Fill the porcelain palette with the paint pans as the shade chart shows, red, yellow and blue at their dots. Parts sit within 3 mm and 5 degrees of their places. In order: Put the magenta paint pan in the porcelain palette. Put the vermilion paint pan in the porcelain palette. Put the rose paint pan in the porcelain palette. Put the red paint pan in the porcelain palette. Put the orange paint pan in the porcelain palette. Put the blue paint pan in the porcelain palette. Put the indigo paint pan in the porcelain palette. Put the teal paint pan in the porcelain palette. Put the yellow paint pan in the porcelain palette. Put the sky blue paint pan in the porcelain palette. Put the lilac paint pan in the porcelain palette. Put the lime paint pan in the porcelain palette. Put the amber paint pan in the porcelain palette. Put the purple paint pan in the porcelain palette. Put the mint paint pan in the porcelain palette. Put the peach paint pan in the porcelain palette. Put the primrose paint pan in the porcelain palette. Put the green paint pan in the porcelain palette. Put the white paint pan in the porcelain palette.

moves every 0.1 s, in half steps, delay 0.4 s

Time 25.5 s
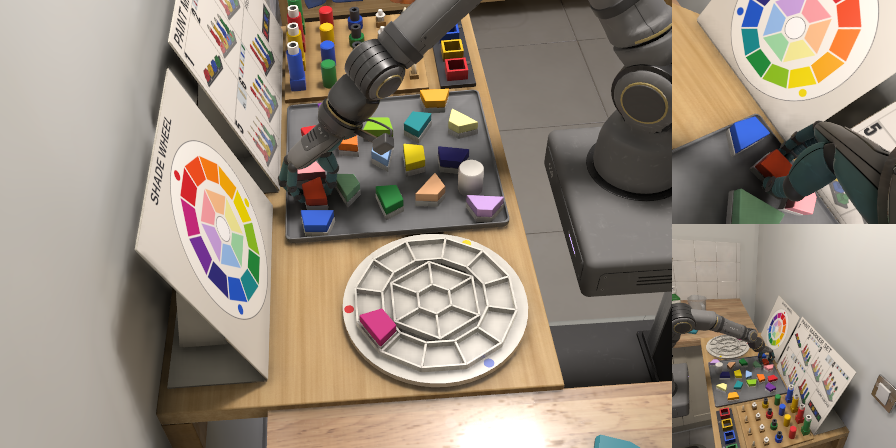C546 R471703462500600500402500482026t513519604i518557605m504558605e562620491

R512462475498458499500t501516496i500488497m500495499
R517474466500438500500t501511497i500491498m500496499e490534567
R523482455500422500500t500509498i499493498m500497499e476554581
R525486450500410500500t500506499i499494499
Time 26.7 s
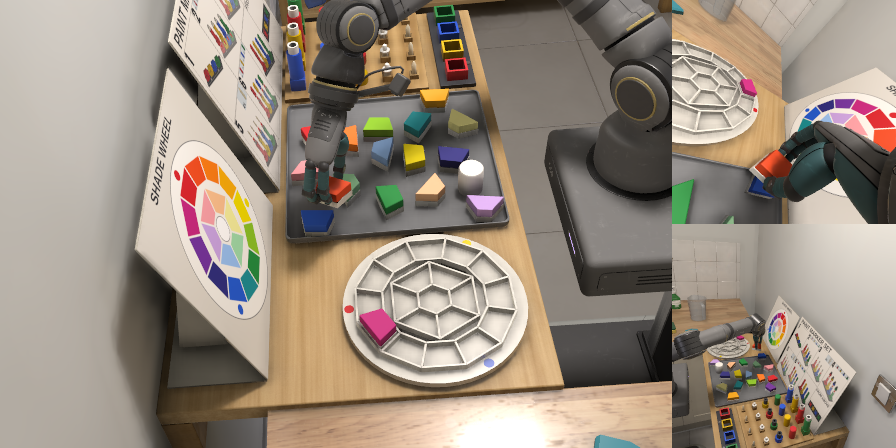C546 R479686445500600500458500409026t513519604i518557606m504558605e555637510

R528502442500402500500e441540401
R528502442500404500500t502517496i499488497m500495499e450536389
R525504450500414500500t501516496i499489497
R522506459500428500500t501515496i499490497
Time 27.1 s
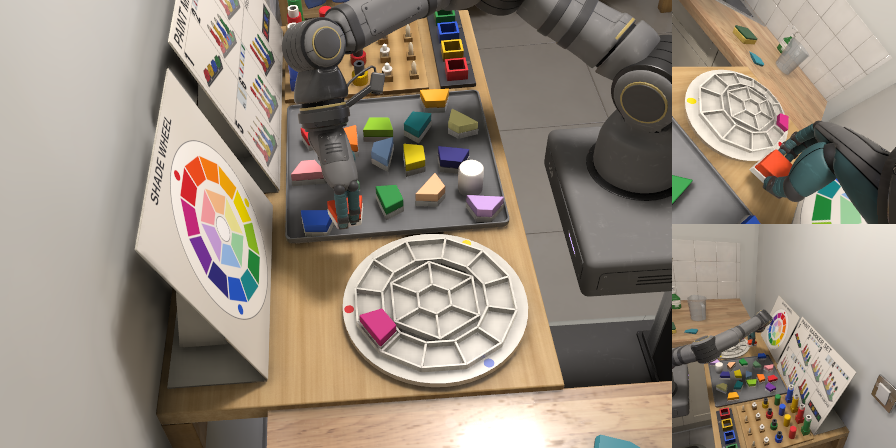C546 R484686435500600500518500402026t513519604i518557606m504558605e542647502

R517508472500448500500t501514497m500496499
R511514483502466501500t501513498i500491498
R505526491502482501500
R503536497t501513497
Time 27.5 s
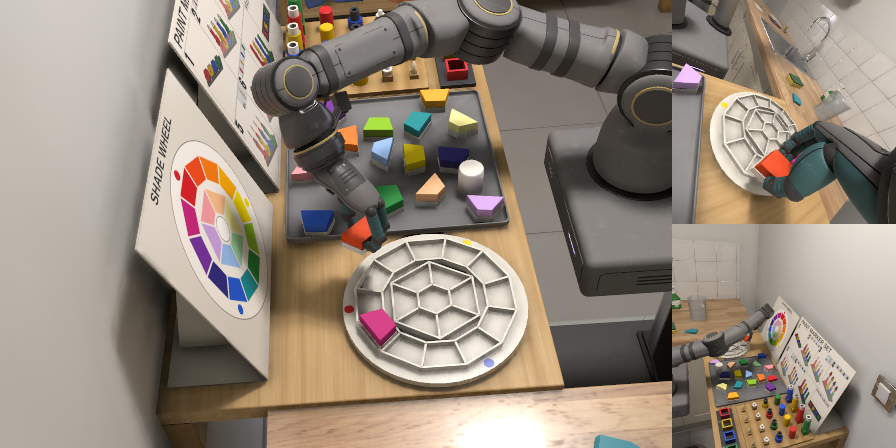C546 R489687425500600500570500429026t513519604i518557606m504558605e533653484

R501530503t501512497i500492498
Rt501509498i500494498m500497499
Rt501507498i499495498m500498499
hold
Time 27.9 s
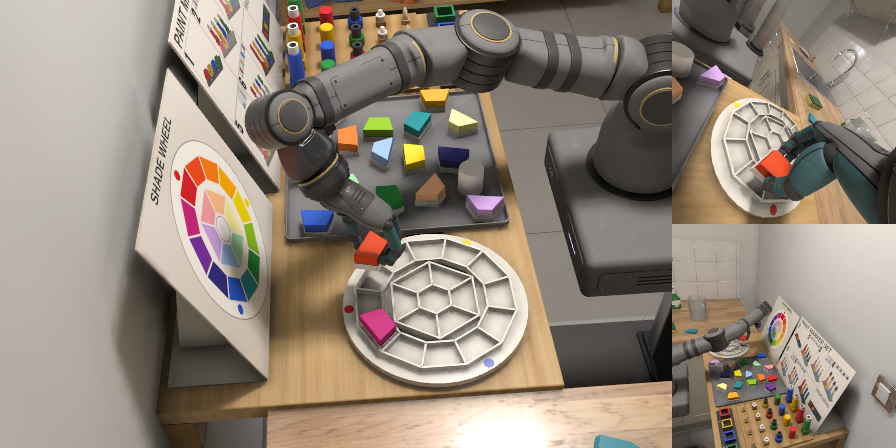C546 R492690420500600500586500449026t513519605i518557606m504558605e531655474

Rt501512497i499493498m500497499
R500498500t502519495i500488497m500495498
R501504498500502500500t503527491i500482494m500491497
R503512497500504500500t503528490i500481494
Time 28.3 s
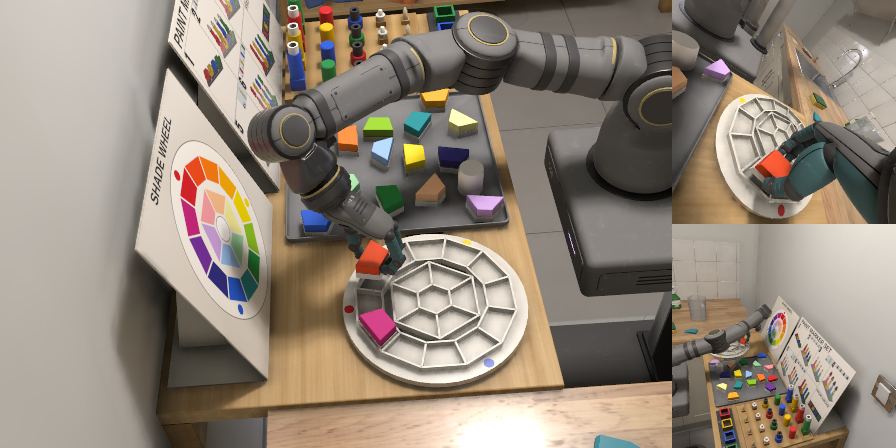C546 R492694420500600500587500450027t513518605i518557605m504558605e531657475

R503518499t503527491i499482494
R502520501t502526491
R499520502t502523493i499484495m500492498
R499520502t502519494i500487496m500494498
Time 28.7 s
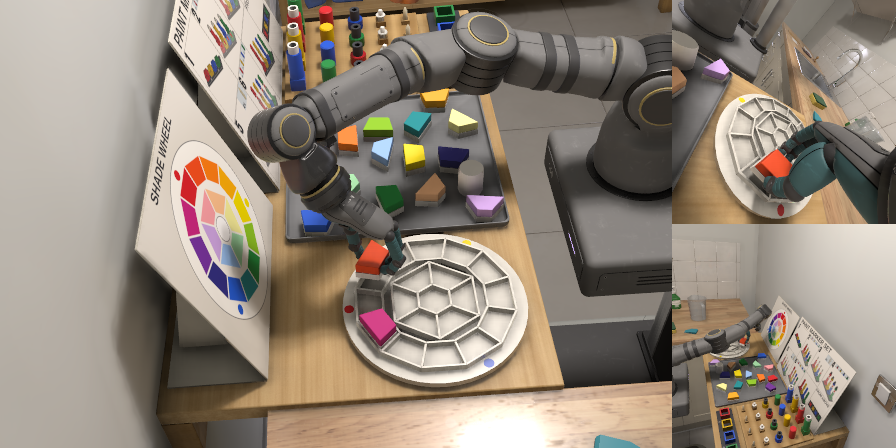C546 R492694420500600500586500450025t513519604i518557605m504558605e531657475

R499518502t501516496i500489497m500495498
R501514503t501512497i500491498m500496499
R500510500t500511498i500493498m500497499
Rt500510498
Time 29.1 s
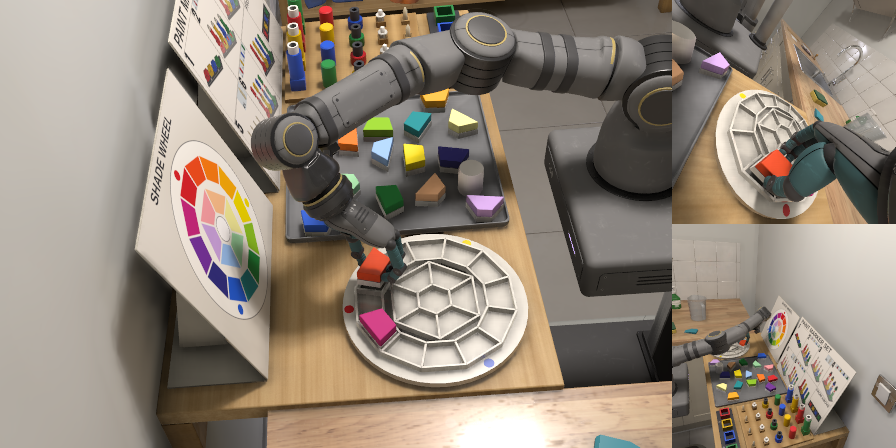C546 R492697420500600500586500448025t513520604i517557605m503558605e531658476

Rt501513497i499491498
Rt501517496i499490498m500495499
Rt502520494i499487496m500494498
Rt501516496i500490497m500495498
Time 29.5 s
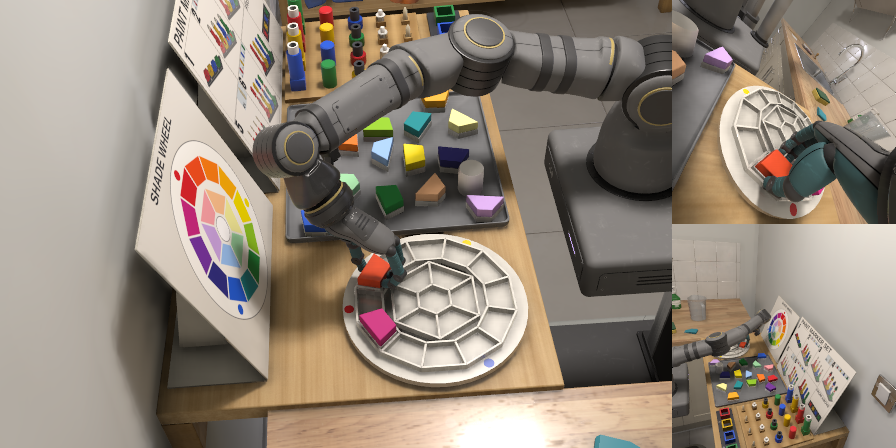C546 R492700420500600500586500448026t513519604i518557605m503558605e531659477

Rt500505499i500497499m500498499
Rt500499500i500501500m500501500
Rt500498500i500501500m500502500
Rt500498500i500502500m500502500
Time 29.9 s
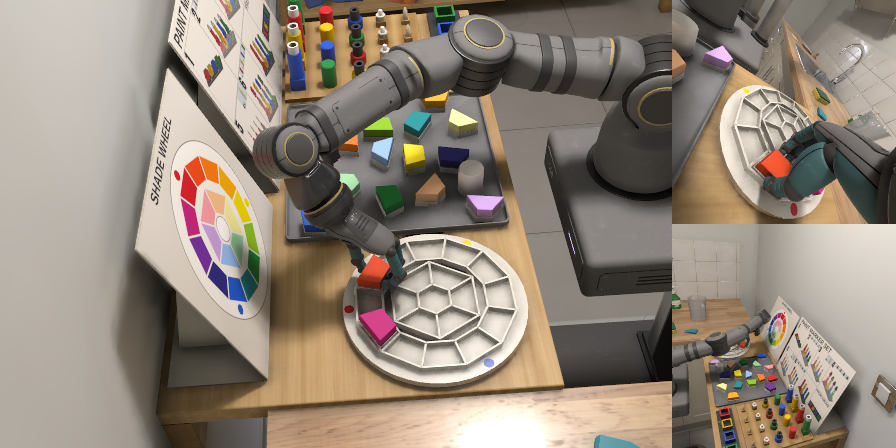C546 R492701420500600500586500448026t513519604i517557605m503558605e531659477

Rt500498500i500503500m500503500
Rt500496500i500504500m500504500
Rt500497500i500504500
Rt500499500i500503500
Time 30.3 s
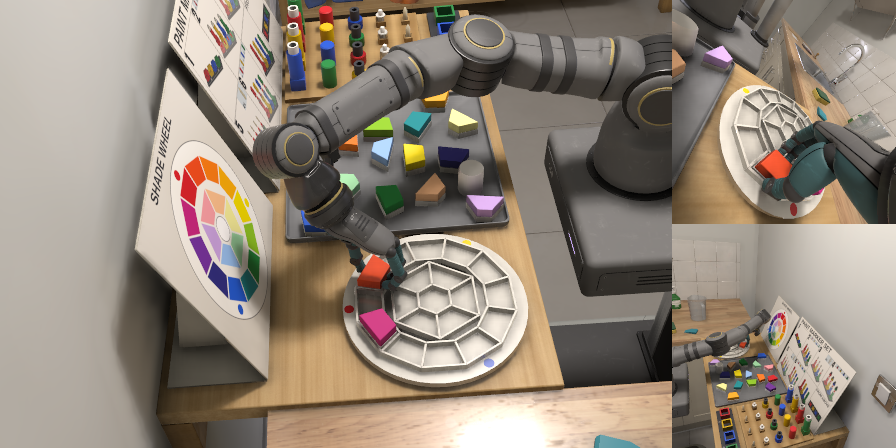C546 R492701420500600500586500448030t513517604i518559605m503559605e531659477

Rm500501500
R501494503
R501466503
R500438504500502500500
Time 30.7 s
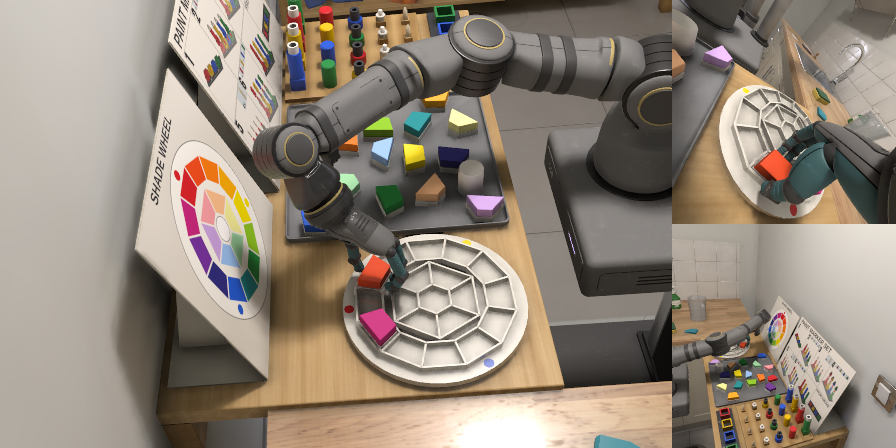C546 R492701420500600500586500448036t513514604i518562605m503563605e531659477

R494434517500510500500
R486452537500520500500
R471470570498536499500e510492559
R461480598500552500500e515494585
R450488627500568500500
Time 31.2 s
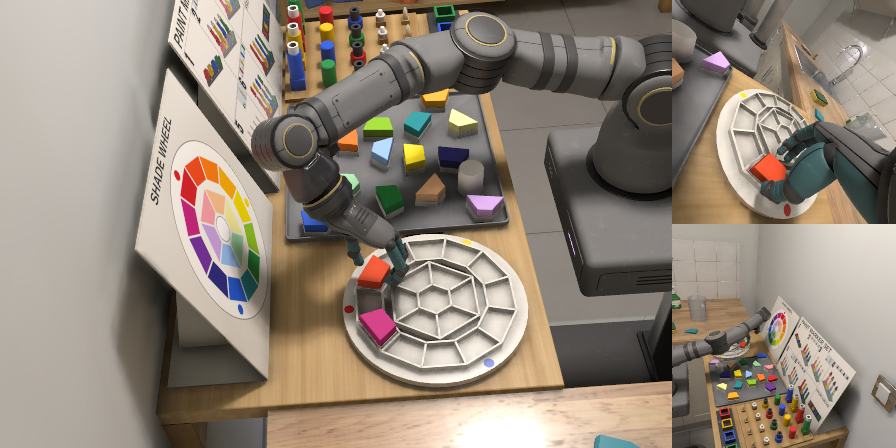C546 R492696420500600500585500448037t513514604i518564605m503564605e531657476

R444492643500576500500
R440498653500582500500
R440502653500582500500
R446506638500574500500
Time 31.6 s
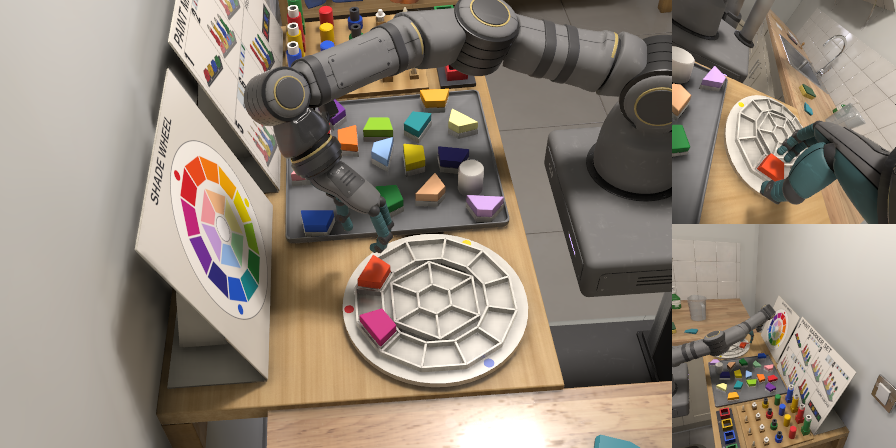C546 R489689428500600500577500436037t513514604i518564605m503564605e533654484

R456510616500560500500
R469518582500544500500
R480524552500528500500e512514524
R488532525502514501500e506520517
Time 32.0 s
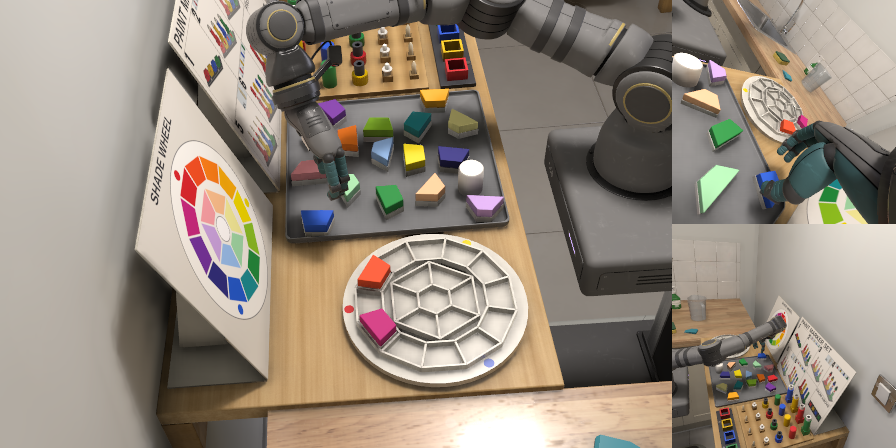C546 R477688456500600500533500406037t513514604i518564605m503564605e539653502

R495536509e502518511
R499526502
hold
R500502500
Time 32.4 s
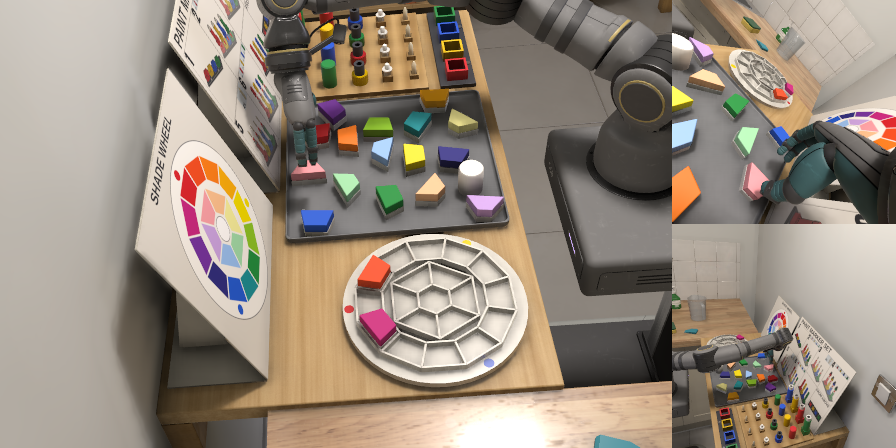C546 R470691473501600500502500400037t513514604i518564605m503564605e543653509

hold
hold
R501518498
R501534498
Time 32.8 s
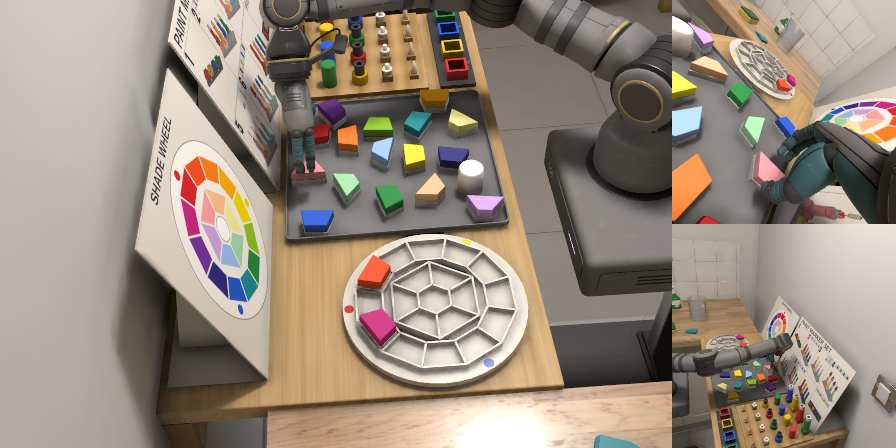C546 R470696474500600500500500400037t513514604i518564605m503564605e544656511

R501540498
R500528500
R502514501
hold
R500502500
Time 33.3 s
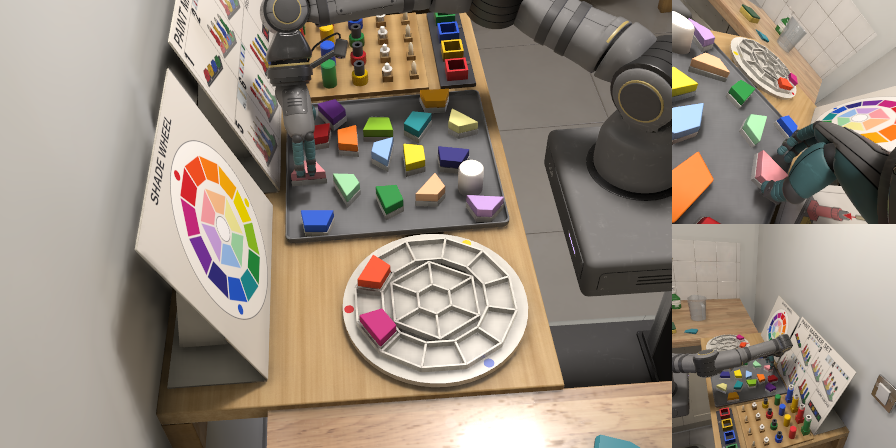C546 R470699474500600501500501400037t513514604i518564605m503564605e544657511

hold
hold
Rt500503500i500497500m500497500
Rt500505500i500495500m500495500
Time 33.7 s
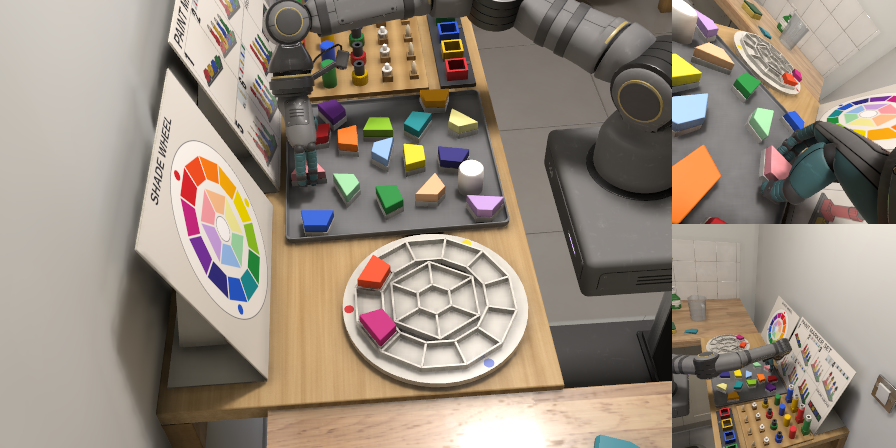C546 R470703474500600500500500400037t513514604i518564605m503564605e544658512

Rt500505500i500495500
Rt500505500i500495500m500495500
Rt500504500
Rt500505499i500496499m500499500
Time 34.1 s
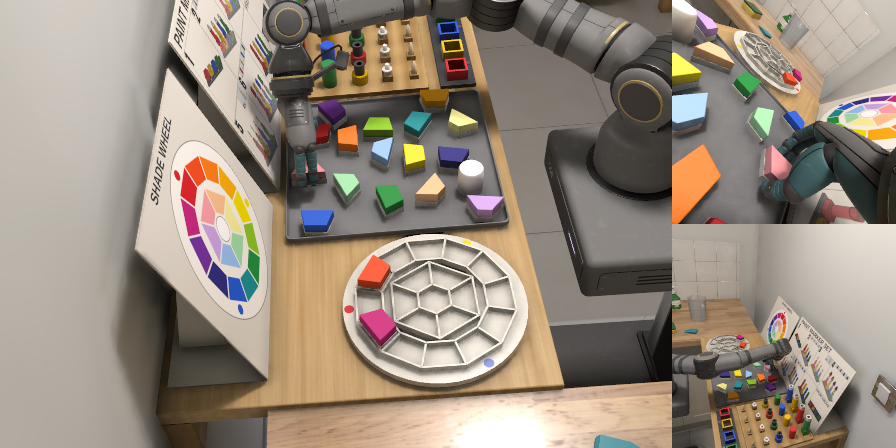C546 R470703474500600500500500400035t513515604i518563605m503562605e544658512

Rt501518495i500489497m501495498
Rt502529489i499481493m501491496
R500492500t503530488i499481493m500490496
R500458500i499479492m500489496
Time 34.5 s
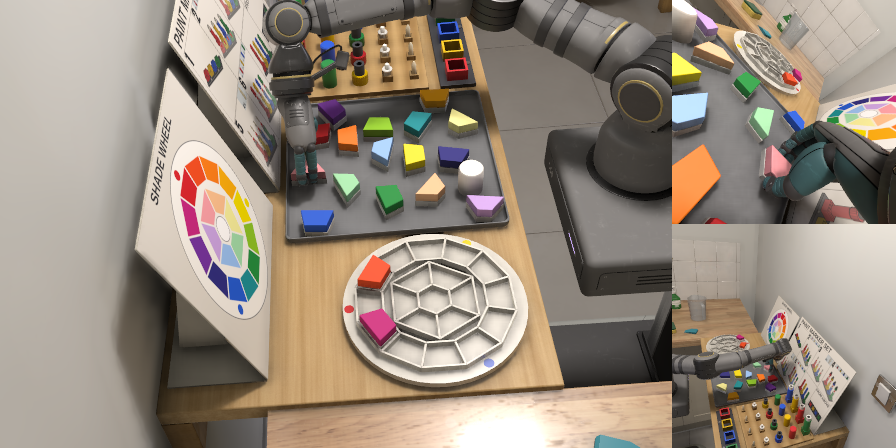C546 R470703474500600500500500400026t513519605i518558606m503558605e544658512

R501424498t503528489i500480493
R507418488500508500500t502525491i500482494m501490497
R512436473500520500500t502521493i499485495m500492498
R524460447500536500500t502517495i499488497m500494498
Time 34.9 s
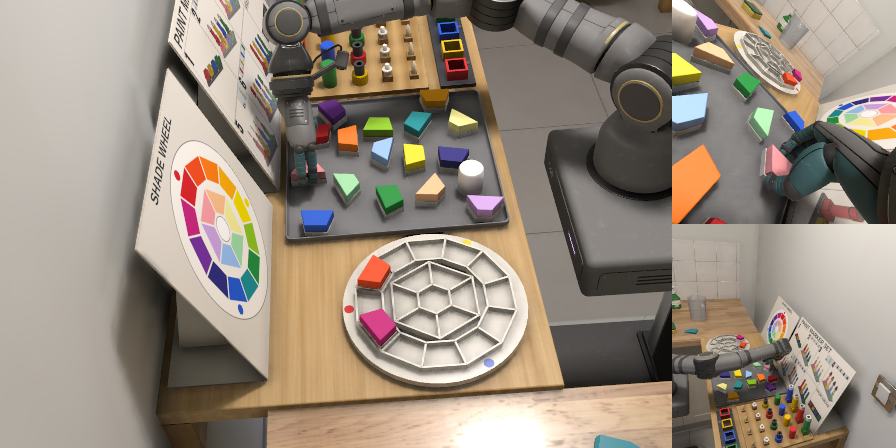C546 R470703474500600500500500400023t513522604i517557605m504558605e544658512

R535472425500552500500t501514496i499490497m500495498e559446531
R546482400500568500500t501511497i500492498m500496499
R554488386497578501500t501509498i500493498
R557494378497584501500t501510498
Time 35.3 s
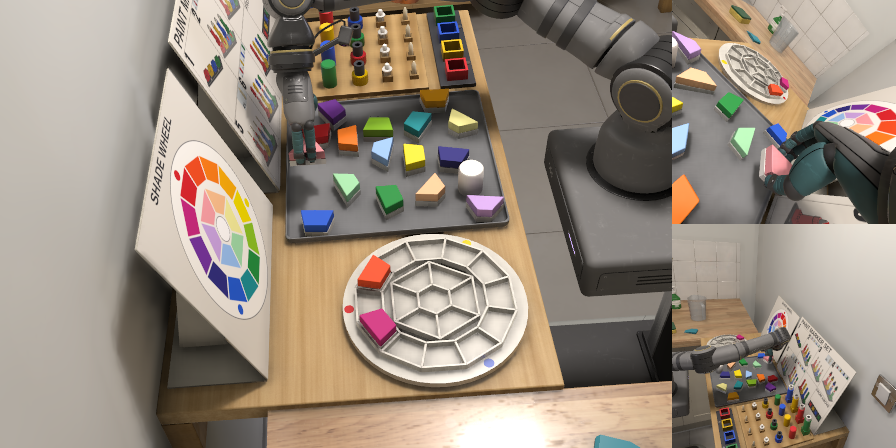C546 R471689471500600501493501400023t513521604i518557605m503558605e545652511

R559498377497586501500t501515496i499490497m500494498
R557502376498586499500t501519495i499488497
R557504376500584500500t502520494i499487497m501493498
R554504384500582500500t502521493i500486496e570420325
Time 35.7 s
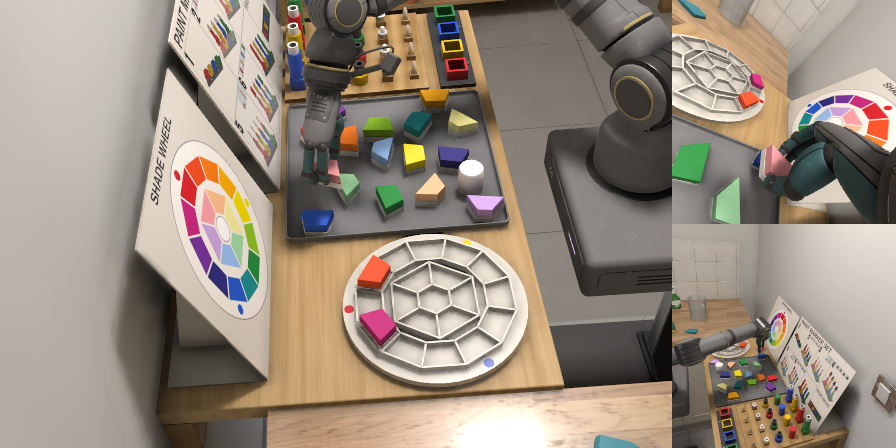C546 R478686456500600501459501409024t513520604i518557605m503558605e557639514

R552500389500578500500t502519494i500487496e552456355
R546498402497572501500t501518495i500488496e521484405
R539498412497564501500t501516496i499489497m500494498
R530504432497550501500t501514496i499491497
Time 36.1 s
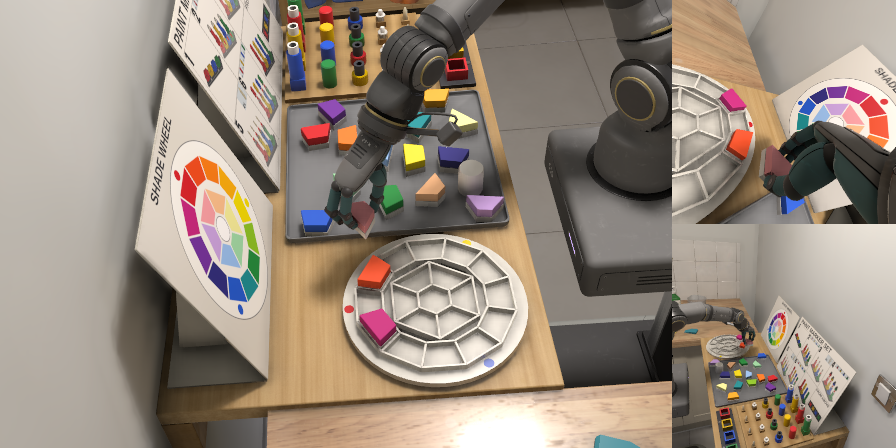C546 R490687431501600501415501447023t513521604i517557605m503557605e570616493

R521510450499536502500t501513497i499492498m500495498
R511524472499520502500t501511497i500493498m500496498
R504536489t501512497i500492498
R503534499t501513497
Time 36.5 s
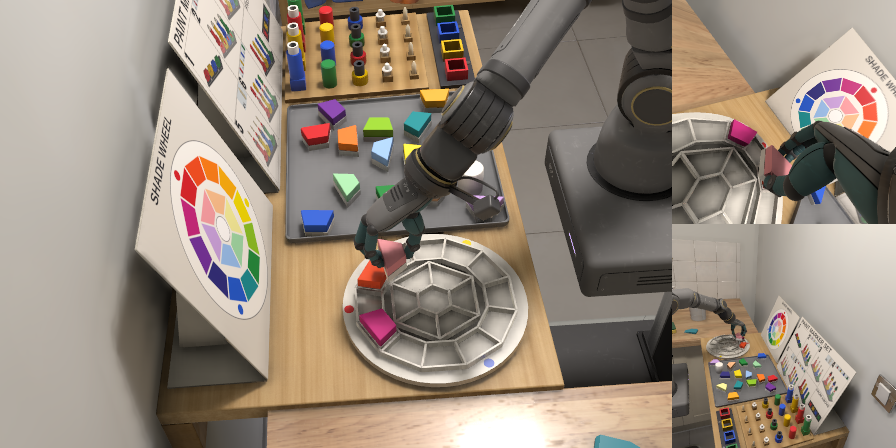C546 R498687414501600500401501488024t513520604i518556605m504557605e576611472

Rt501518495i499489497m500494498
Rt502521494i499487496m500493498
R499500502
hold
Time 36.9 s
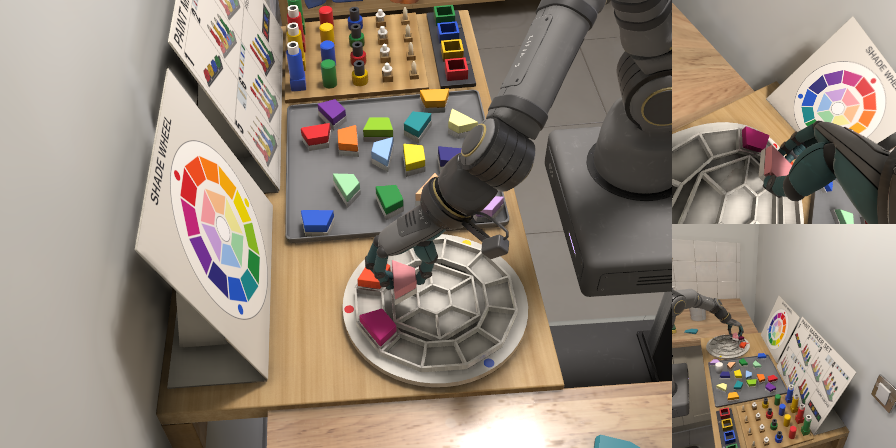C546 R500692409500600500400500500024t513520604i518557605m504557605e570613469

Rt502519495
R499504504t501517495i500488497m500494498
R499510504500498500500t501516496i500489497
R499518504t501515496i500490497m500495498
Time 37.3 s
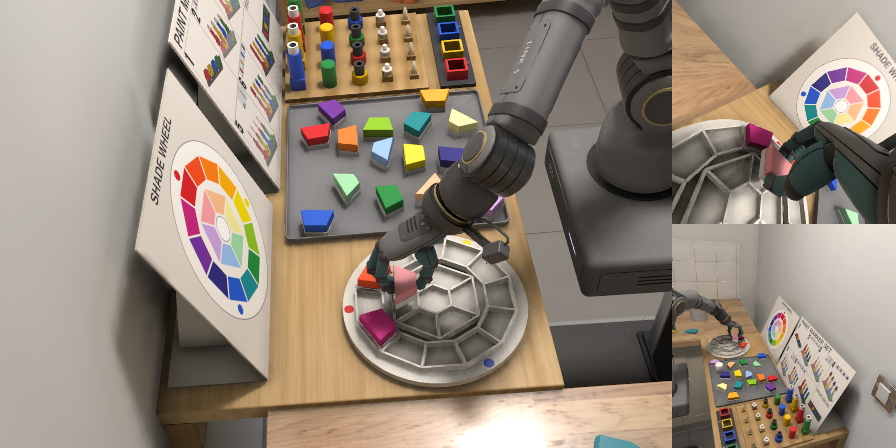C546 R500693409500600500400500500023t513521604i517557605m503557605e569613469

R499522502500498500500t501513497i500491498
R499524502i500492498m500496499
R499522502t501512497
R499518502
R499514502t500511497
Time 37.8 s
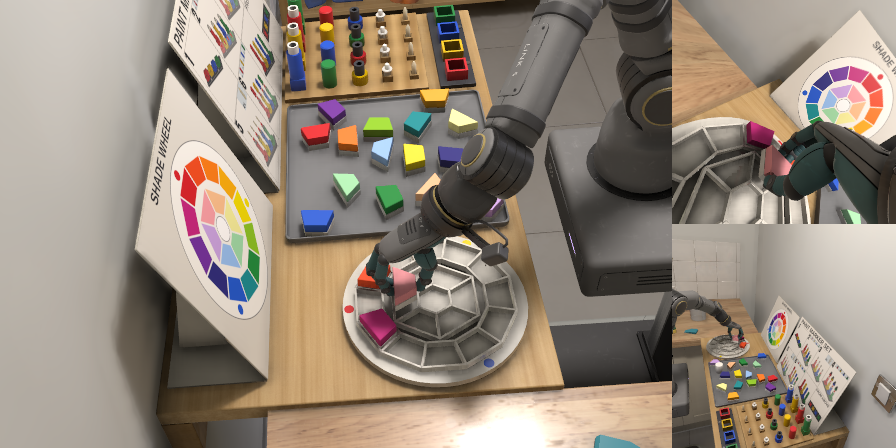C546 R500695409500600500400500499024t513520604i517557605m503557605e569614469

R499510502
Rt501512497
Rt501516496i500490497m500495498
Rt501518495i500488497m500494498
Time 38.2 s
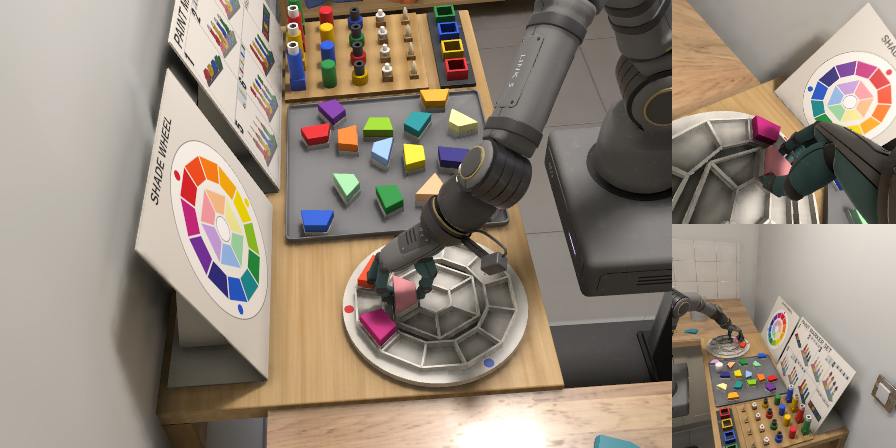C546 R500699409500600500400500499024t513520604i518557605m503557605e567615468

R499498502t501519495
hold
Rt502517495i499489497
Rt501516496i499490497
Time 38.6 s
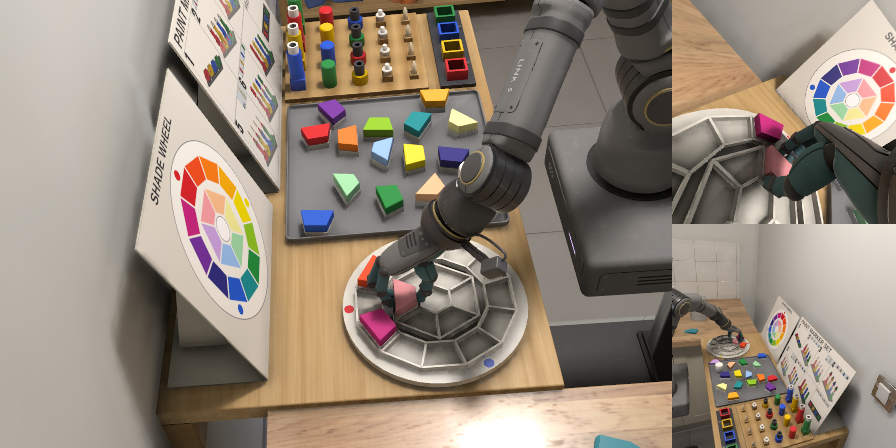C546 R500701409500600500400500499024t513520604i518557605m503557605e566615468

R499498504t501514496i499491497m501495498
Rt501513497
Ri499492498m500496499
Rt501515497i499491498m500495499
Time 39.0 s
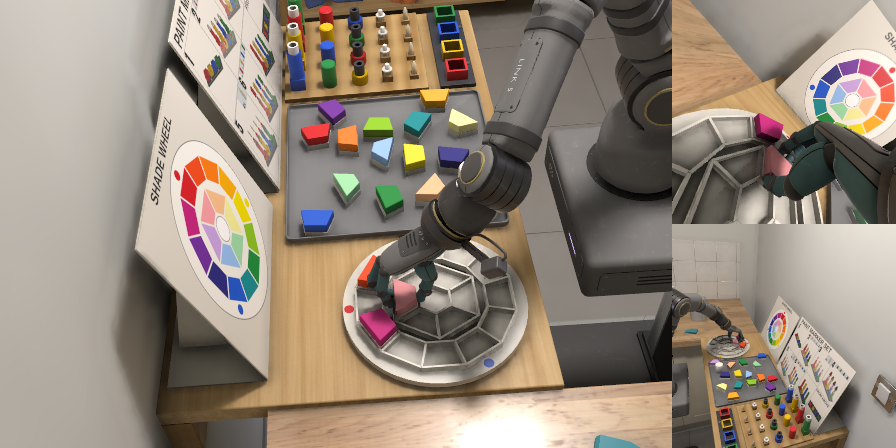C546 R500701409500600500400500499024t513520604i518556606m503557605e566615468

Rt501517495i500490497m500495498
Rt501515496i500490497
Rt501510498i500494499m500497499
Rt500502500i499499500m500499500
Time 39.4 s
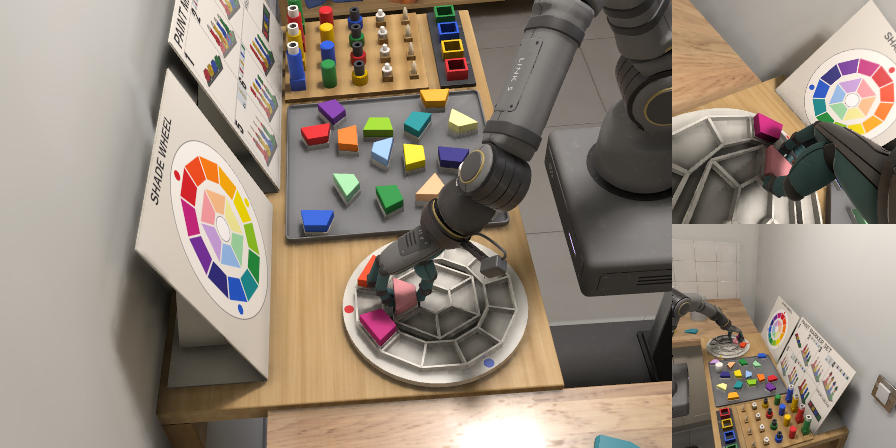C546 R500700409500600500400500499024t513520604i518556605m504557605e566615468

Rt500499500i499501500m500501500
Rt500499500i500501500m500502500
Rt500498500i500502500m500502500
Rt500498500i500503500m500503500
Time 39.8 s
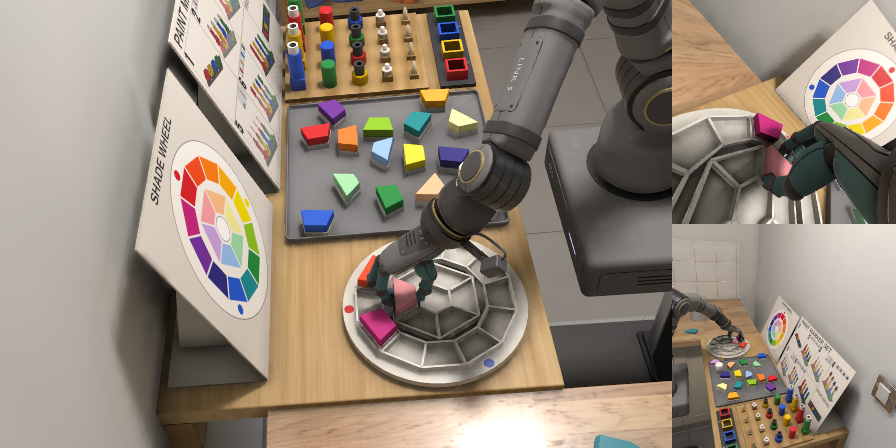C546 R500700409500600500400500499024t513520604i518556605m503557605e566615468

Rt500494500i500507500m500506500
Rt500495500m500506500
Rt500497500
hold
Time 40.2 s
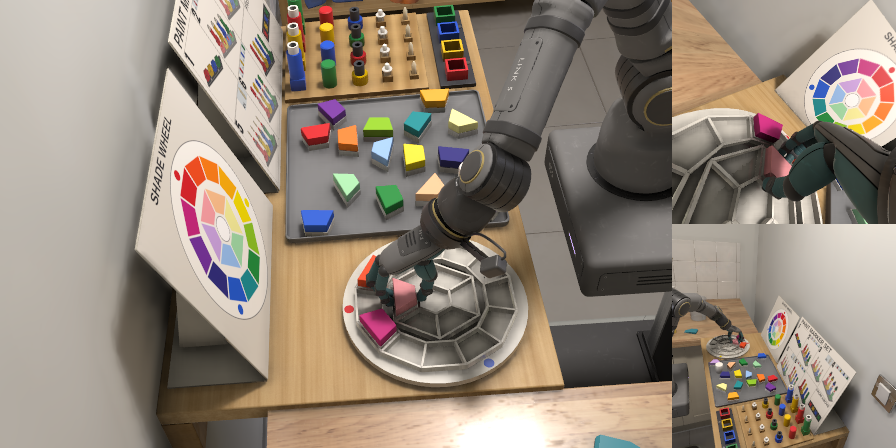C546 R500700409500600500400500499028t513518605i517559606m503559605e566615468

hold
hold
R499490502
R499460502
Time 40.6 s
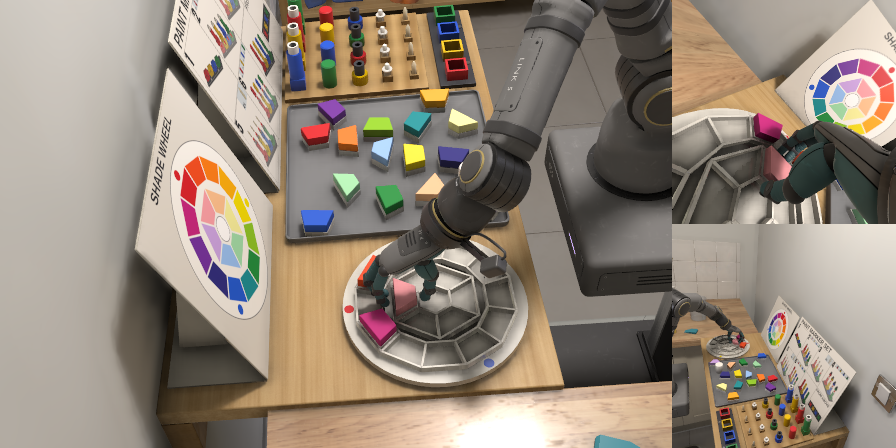C546 R500700409500600500400500499039t513513605i517565606m503565605e566615468

R498436506500502500500
R496436518500508500500
R488454538500518500500
R479474567500532500500
R469482593500544500500
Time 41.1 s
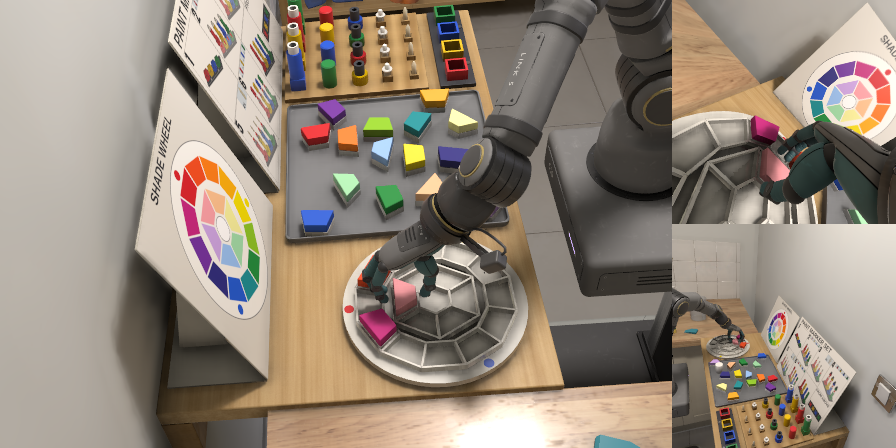C546 R500699409500600500400500499040t513513605i517565606m503566605e567614468

R463488616500556500500
R458492629500564500500
R457496638500568500500e486504520
R457500638500568500500e474508522
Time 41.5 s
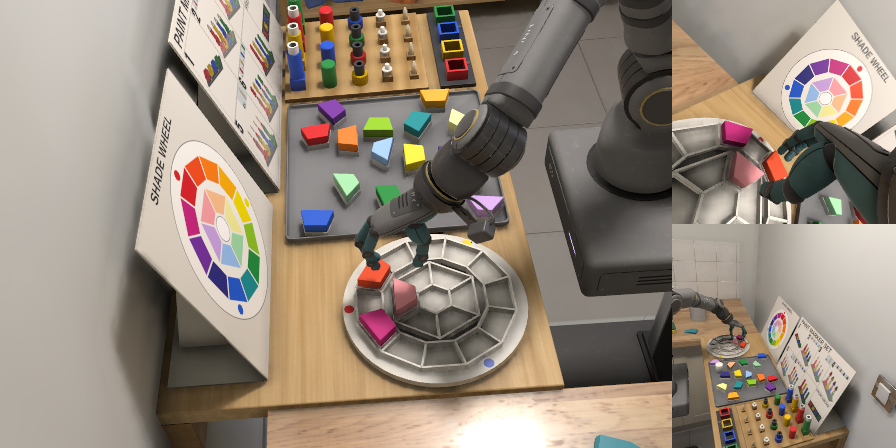C546 R498689417500600500401500512040t513513605i517565606m503566605e573612470

R456500639501568498500
R454500639502568501500
R456500639502568501500
R457502638502568501500
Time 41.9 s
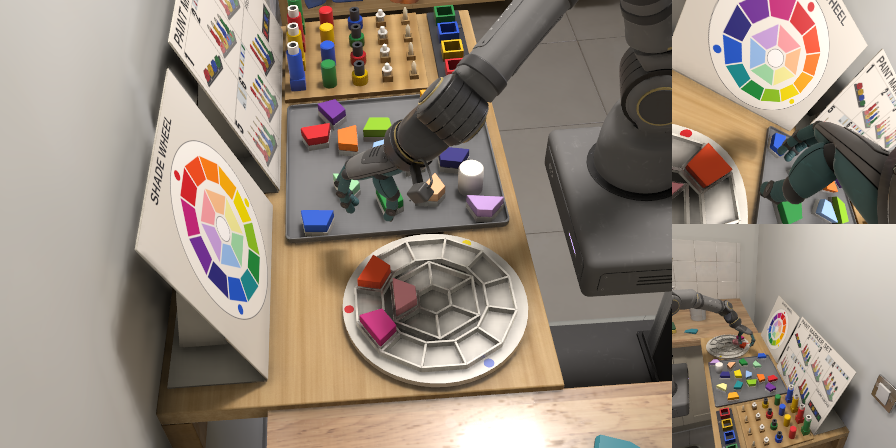C546 R490688440500600499413500549040t513513605i517565606m503566605e574611472

R457502638500568500500
R459504632500566500500
R462508618500558500500
R470514596502546501500
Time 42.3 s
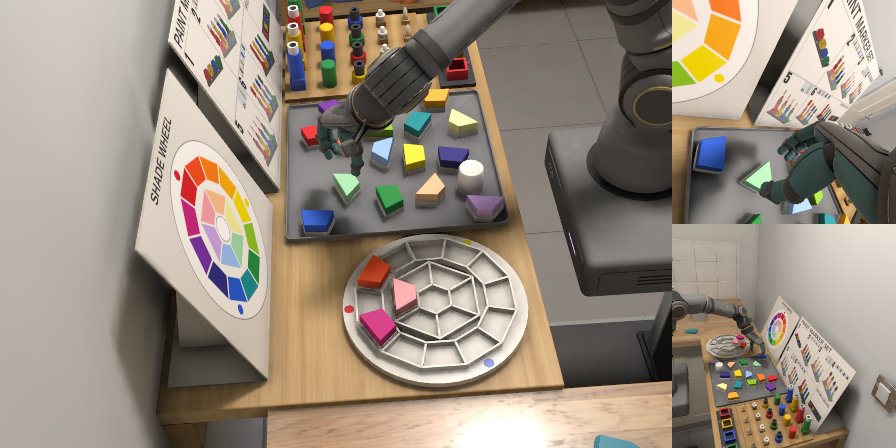C546 R482688464500600500441500581040t513513605i517565606m503566605e568614476

R479520567502532501500
R487526540502520501500e473526515
R493532519
R497534507
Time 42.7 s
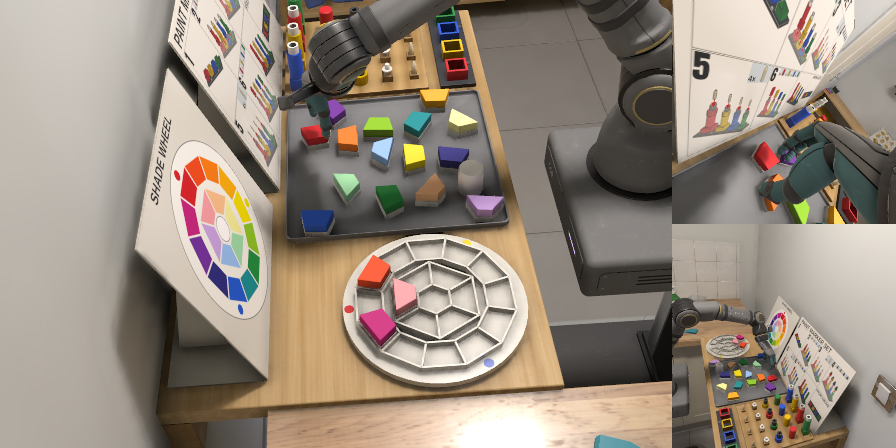C546 R475689487500600499476501597040t513513605i517565606m503566605e558620480

R499524502500500500500
hold
hold
hold
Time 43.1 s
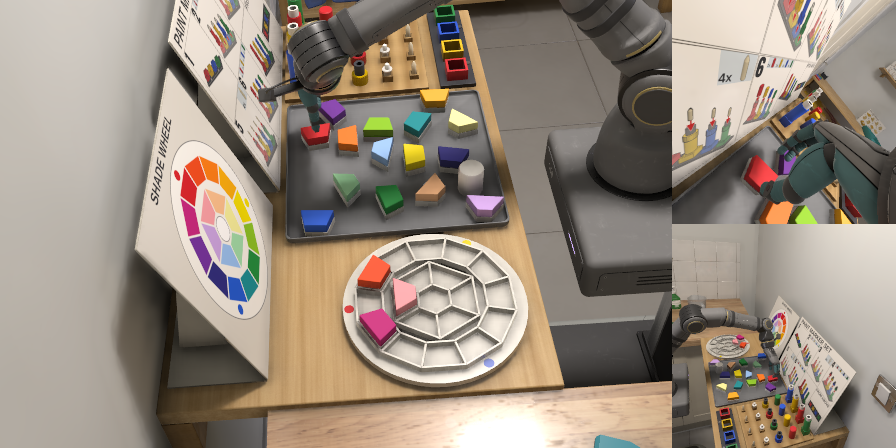C546 R472694494500600500489500599040t513513605i517565606m503566605e552625483

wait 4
R501518498
R501534498500498500500
R501538498
R500528500
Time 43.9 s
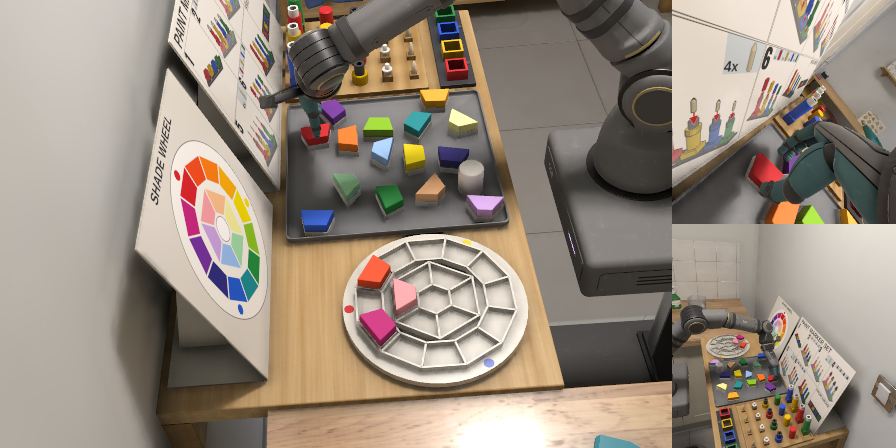C546 R472696494500600500488500599040t513513605i517565606m503566605e551626483

R502516501
R501508503
hold
hold
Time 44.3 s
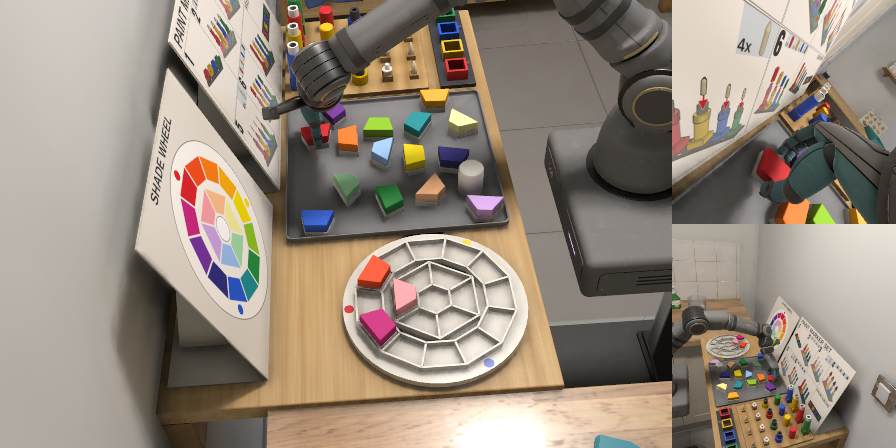C546 R472701494500600500488500599040t513513605i517565606m503566605e550626483

hold
Rt500504500i500496500m500497500
Rt500507500i500494500m500495500
Ri500493500m500495500
Rt500505500i500495500m500495500
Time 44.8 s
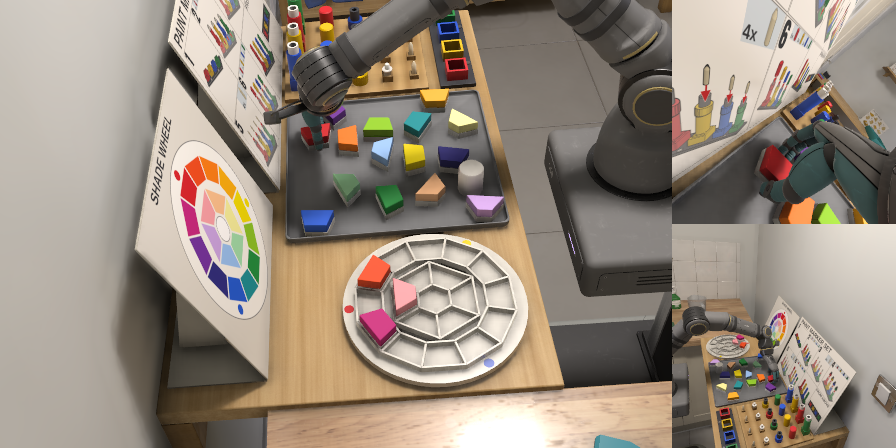C546 R473703494500600500488500599040t513513605i517565606m503566605e550627483

Rt500506499i500494499m500498500
Rt501519494i500487496m500494498
R500492500t503530489i499480493m500491497
R500460500t503526491i499482494m500492497
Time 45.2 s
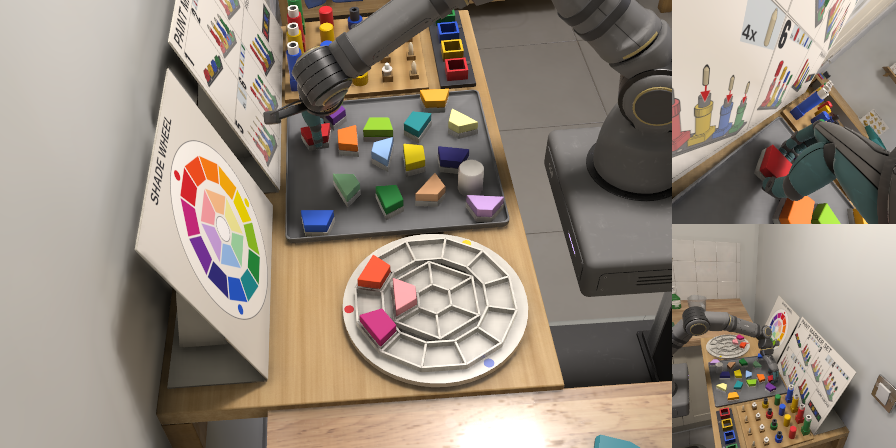C546 R473703494500600500488500599030t513518605i517560606m503561605e550627483

R501424498500498500500m501491497
R504418484500492500500t502522493i500483495m501492498
R507436464500482500500t502519494i500486496m501494498
R512460430500466500500t501516496i500488497m500495499
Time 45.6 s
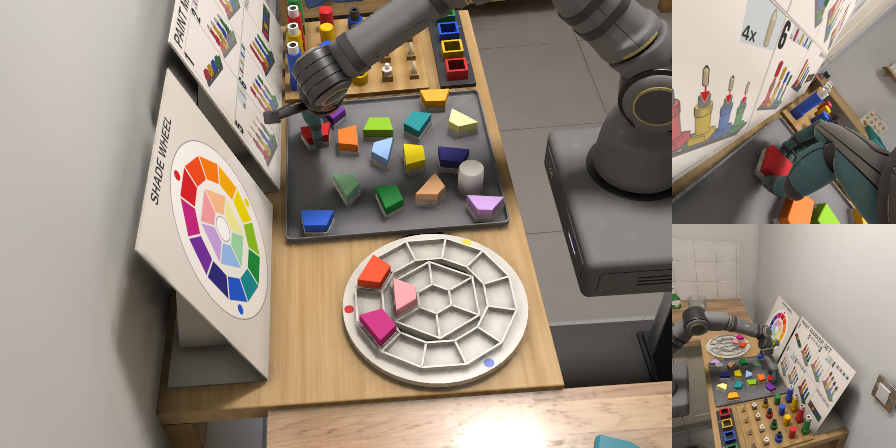C546 R473702494500600500488500599025t513521604i518558605m503559605e550627483

R516474401500452500500t501513497i500490498m500496499
R523482372500438500500t501510498i500492498m500497499e545468478
R526490356500428500500t501509498i500493498e545470478
R528494346500422500500t501508498i500494498m500498499e540476479
